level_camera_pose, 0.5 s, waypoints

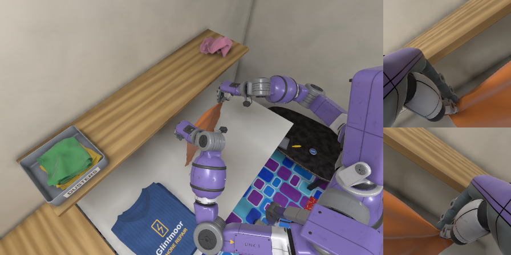R 139 735 649, -25 96 12, -76 -27 60, 0, tips 13 43 124, 22 50 125, 3 51 126, -12 47 122. L -27 737 454, -16 96 23, 70 27 -66, 0, tips 16 -37 125, 22 -50 126, 4 -46 125, -12 -47 121. Base. Camera 1826, 0 83 56, 100 0 0
R535684412475596512424473560000t500500500i500500500m500500500r500500500 L493684364484596523570527434000t500500500i500500500m500500500r500500500 B500500500

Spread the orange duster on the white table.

R536684414476596511424474560000t508541474i497476486m503484491 L492684362485596522570526433000t506456474i496528485m502512493
